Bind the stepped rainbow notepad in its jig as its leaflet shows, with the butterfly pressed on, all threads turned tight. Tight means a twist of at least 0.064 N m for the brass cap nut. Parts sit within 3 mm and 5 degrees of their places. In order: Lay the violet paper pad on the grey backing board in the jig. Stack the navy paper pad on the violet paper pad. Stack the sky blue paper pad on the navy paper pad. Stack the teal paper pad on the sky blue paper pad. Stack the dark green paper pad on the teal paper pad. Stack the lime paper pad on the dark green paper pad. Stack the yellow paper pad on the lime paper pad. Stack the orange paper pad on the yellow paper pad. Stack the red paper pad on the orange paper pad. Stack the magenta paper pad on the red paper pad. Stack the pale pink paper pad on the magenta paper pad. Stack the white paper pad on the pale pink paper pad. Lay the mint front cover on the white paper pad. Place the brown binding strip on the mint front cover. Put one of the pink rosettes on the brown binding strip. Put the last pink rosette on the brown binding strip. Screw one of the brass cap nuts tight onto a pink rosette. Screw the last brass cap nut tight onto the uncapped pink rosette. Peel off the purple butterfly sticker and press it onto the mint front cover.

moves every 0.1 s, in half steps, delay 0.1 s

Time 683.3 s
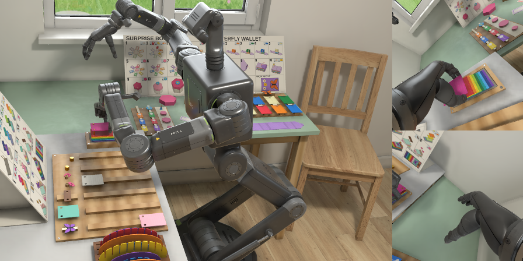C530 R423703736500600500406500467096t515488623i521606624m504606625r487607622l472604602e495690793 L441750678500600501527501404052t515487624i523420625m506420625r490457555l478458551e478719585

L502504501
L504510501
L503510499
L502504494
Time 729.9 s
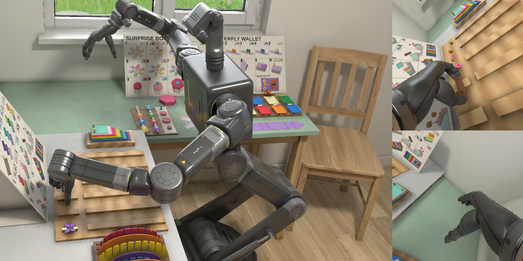C530 R423703736500600500406500467096t515488623i521606624m504606625r487607622l472604602e495690793 L422762581500600501528501404054t515488624i524419625m506419625r490460564l479461558e501719549

Lt501487499r500500497l501500497
Lr500500497
Lr500500497l500500498
Lr500500497l500500498
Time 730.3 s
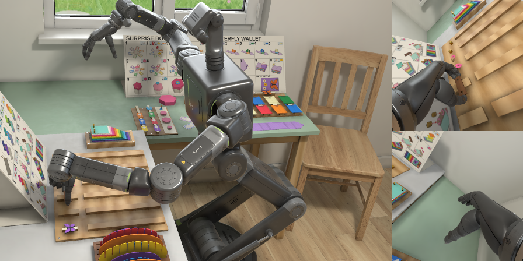C530 R423703736500600500406500467096t515488623i521606624m504606625r487607622l472604602e495690793 L422762581500600501528501404053t515488625i523420626m506420625r490460560l479461555e501719548

L502494501
L502480501r500499498l500499498
L504464508
L505460540
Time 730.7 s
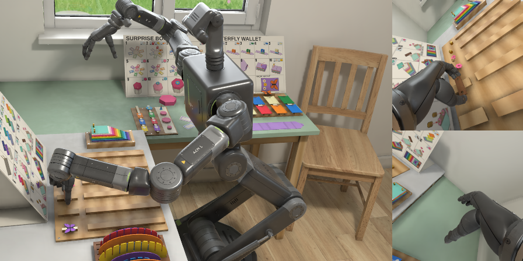C530 R423703735500600500406500467096t515488623i521606624m504606625r487607622l472604602e495690793 L422758582500600501528501404053t515488625i523420626m506420625r490460558l479460553e501717548

L505466576r500499499l500499499e490490505
L506474599
L507478606500502500500
L509482609r499499499l500499499
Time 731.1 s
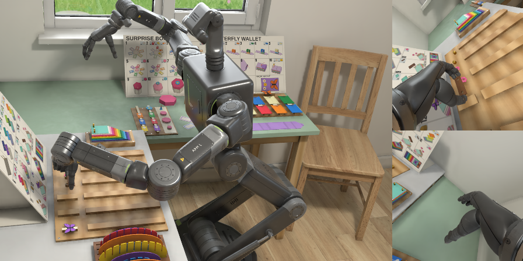C530 R423703736500600500406500467096t515488623i521606624m504606625r487607622l472604602e495690793 L423753601500600500527500404053t515488625i523420626m506420625r490459557l478459552e498716551

L509480609
L509480609
L509480609e465492539
L509480609e462490542
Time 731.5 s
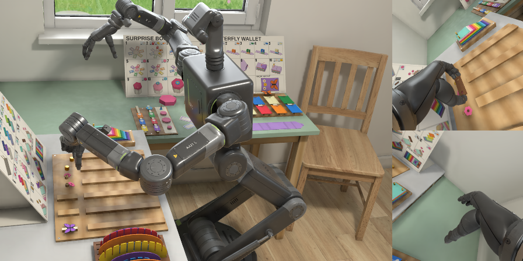C530 R423703736500600500406500467096t515488623i521606624m504606625r487607622l472604602e495690793 L424750621500600500527500404053t515488625i523420626m506420625r490458556l478458551e491716558

L509480607e460492548
L510482610e460494554
L509478609e460490560
L509484609502502501500e462490565
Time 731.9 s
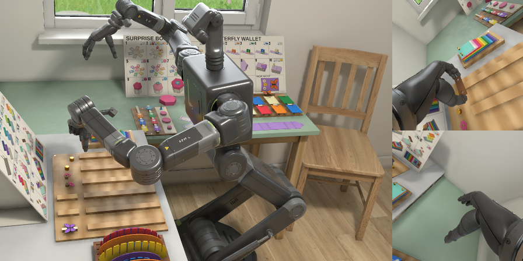C530 R423703736500600500406500467096t515488623i521606624m504606625r487607622l472604602e495690793 L425746644500600500527500404053t515488625i523420626m506420625r490458556l478458551e483714569

L509488609
L508492604
L508498594
L506506568
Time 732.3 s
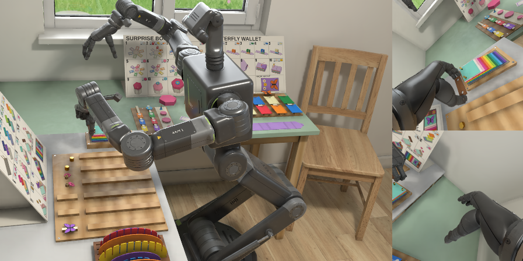C530 R423703736500600500406500467096t515488623i521606624m504606625r487607622l472604602e495690793 L427744669500600501526501403053t515488625i523420626m506420625r490458556l478458551e476713584

L505512540
L503512516
hold
L503500499
